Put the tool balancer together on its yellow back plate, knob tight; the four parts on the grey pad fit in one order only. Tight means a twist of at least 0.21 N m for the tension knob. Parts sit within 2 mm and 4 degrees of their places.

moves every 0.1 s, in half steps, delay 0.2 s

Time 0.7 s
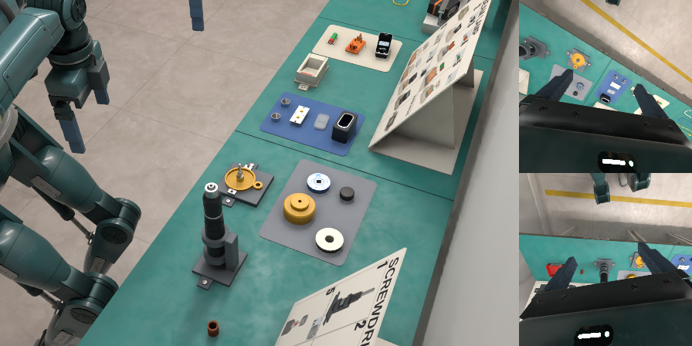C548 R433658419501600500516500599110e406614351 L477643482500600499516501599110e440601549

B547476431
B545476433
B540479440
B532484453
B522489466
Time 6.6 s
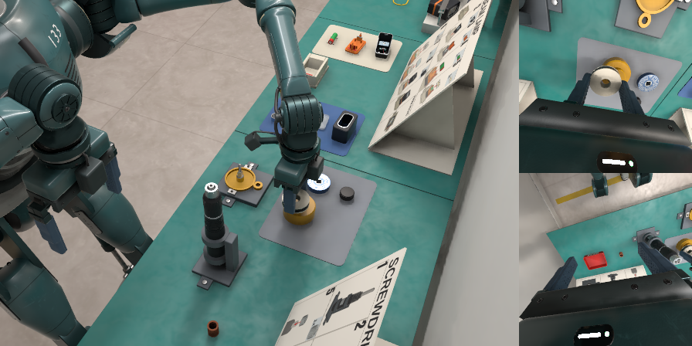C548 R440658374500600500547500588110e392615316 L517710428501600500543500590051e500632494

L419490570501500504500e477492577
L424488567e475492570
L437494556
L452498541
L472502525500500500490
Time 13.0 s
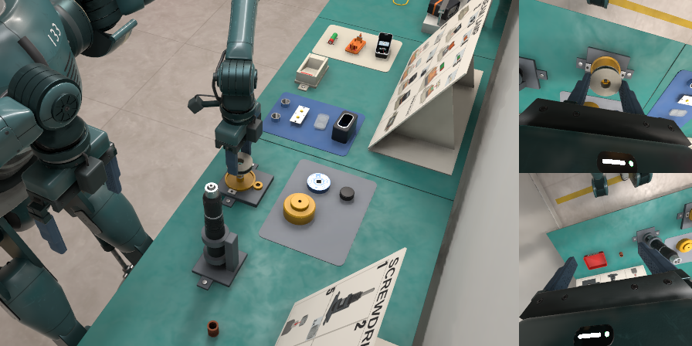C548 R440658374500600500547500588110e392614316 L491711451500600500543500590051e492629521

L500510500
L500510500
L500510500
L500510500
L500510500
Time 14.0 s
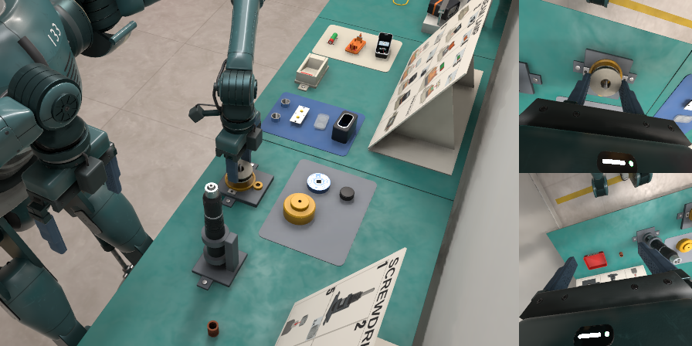C548 R440658374500600500547500588110e392614316 L491717451500600500543500590051e493632519

L500510500
L500510500
L498510500
L498510500
L498510500
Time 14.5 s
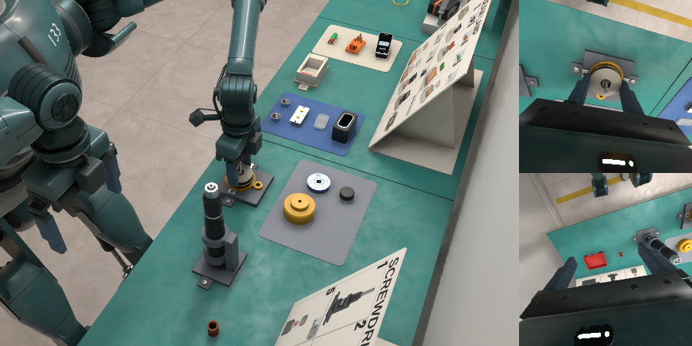C548 R440658374500600500547500588110e392614316 L491719451500600500543500590051e494633519

L500508500
L500506500
hold
hold
L500500500500500500516
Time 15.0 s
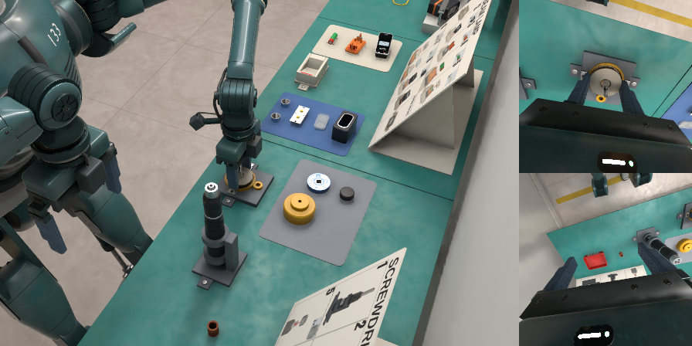C548 R440658374500600500547500588110e392614316 L491722451500600500543500590051e494634518

hold
hold
L500496500
L504478501500494500500
L515460499500486500500
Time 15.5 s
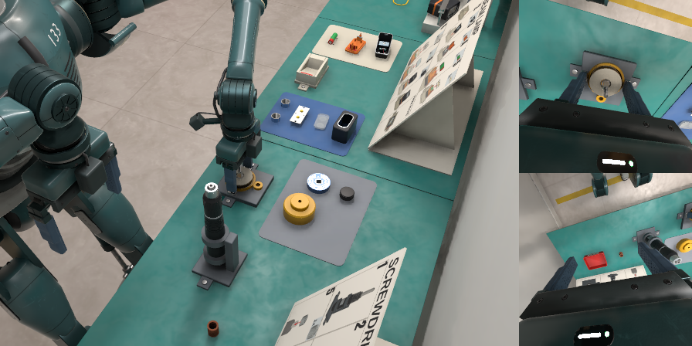C548 R440658374500600500547500588110e392614316 L491722451500600500543500590067e494634518

L547458498500480500500e495478505
L584464498500478500500e498482498
L605482496500476500497e505494485
L611500496500476500500e512504474
L613512498502478500500e516510465
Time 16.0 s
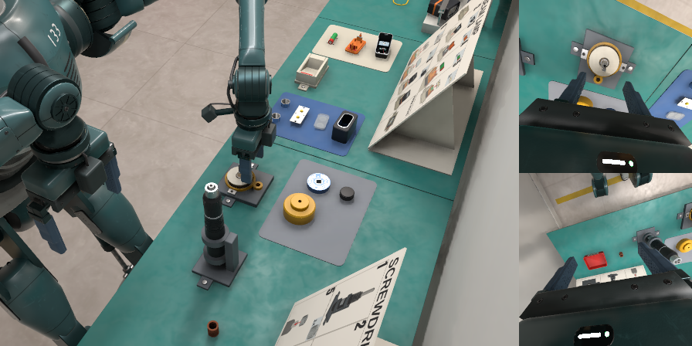C548 R440658373500600500547500588110e392614316 L504713450500600499529501596066e493630519

L609516497500478498500e517510459
L586526498500480498500
L564532499500482498500
L533524499500488498500
L513514499
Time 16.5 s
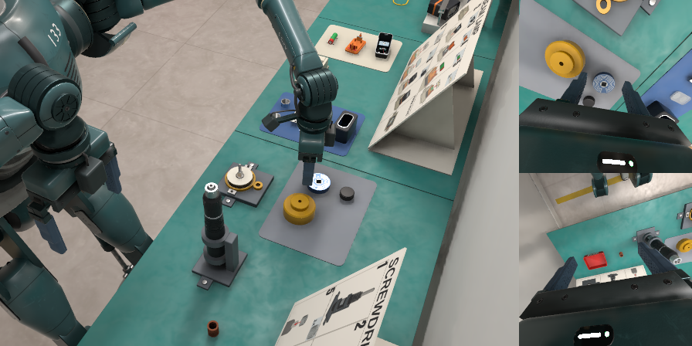C548 R440658373500600500547500588110e392614316 L529716450499600500510500599064e497633511

L502506500
hold
hold
hold
hold
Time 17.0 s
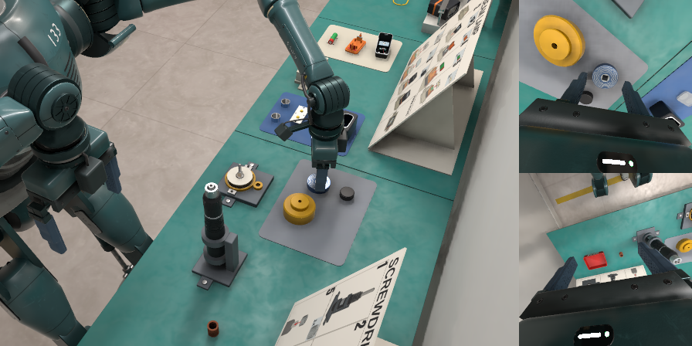C548 R440658374500600500547500588110e392614316 L533720450500600500505500600064e498635508

L500512500
L500522498
L500528498
L500524500
L500516502
L500504500
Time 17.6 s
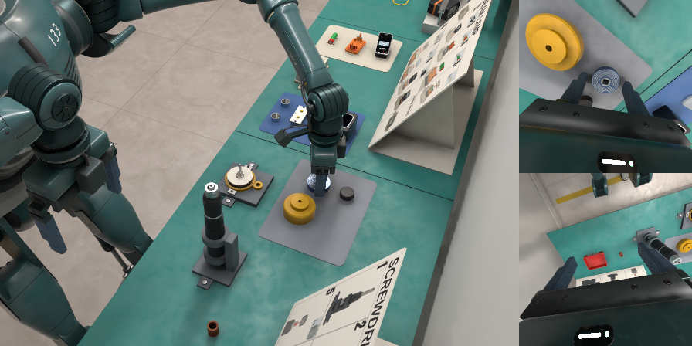C548 R440658374500600500547500588110e392614316 L533724450500600500505500600064e498637507

hold
L500500500500500500460
L500500500500500500460
L500500500500500500460
L500500500500500500460
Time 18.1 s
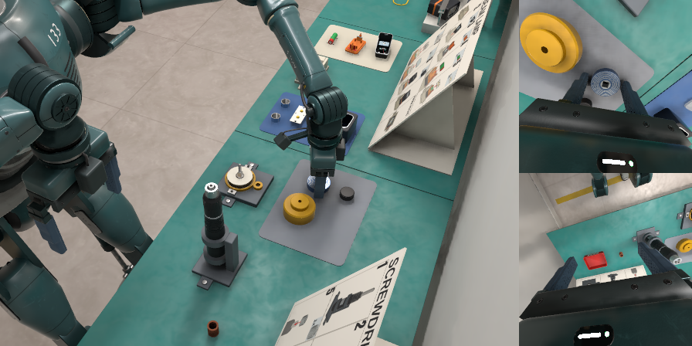C548 R440658374500600500547500588110e392614316 L533726450500600500505500600055e498638507

L500500500500500500490
L500500500500500500490
L500496500500500500490
L494480501500502500500
L484462501500506500500
L455450500498512500500
L422446501500518500500
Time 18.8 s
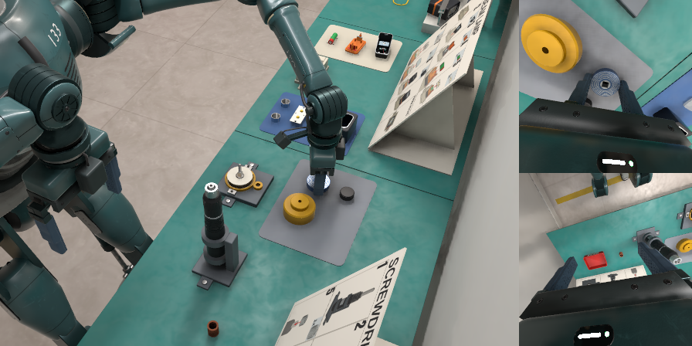C548 R440658373500600500547500588110e392615316 L533724450500600500506500600049e498637507

L401452503500520502500
L393462503500522502500e482474537
L390468505500522502500
L393472503502522502500
L409484503502520502500
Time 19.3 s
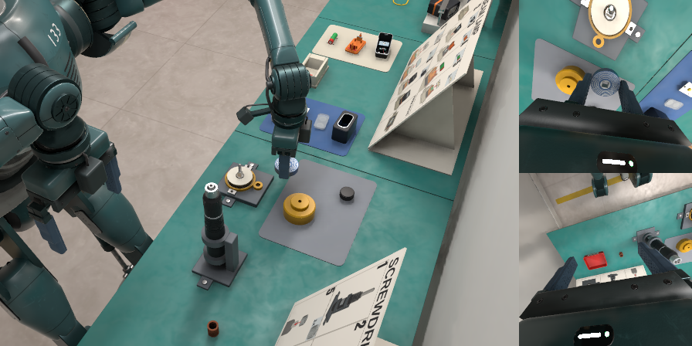C548 R440658374500600500547500588110e392615316 L513712450501600499521501598049e494630518

L430498503502518502500
L459506501500512500500
L484508501500506500500
hold
L500502500
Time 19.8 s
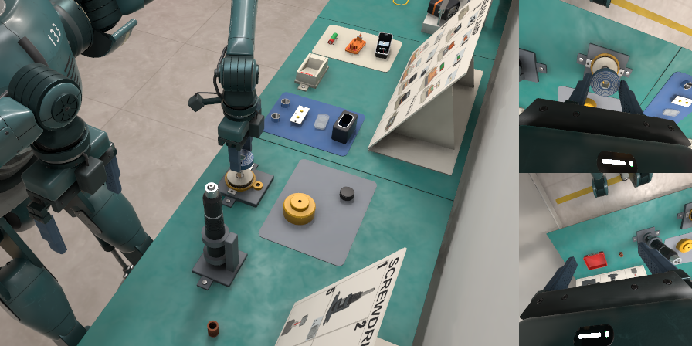C548 R440658374500600500547500588110e392615316 L492708451500600500537500593049e492629521

hold
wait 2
L500502500
L498504500500502500500
L498506502
L498508502
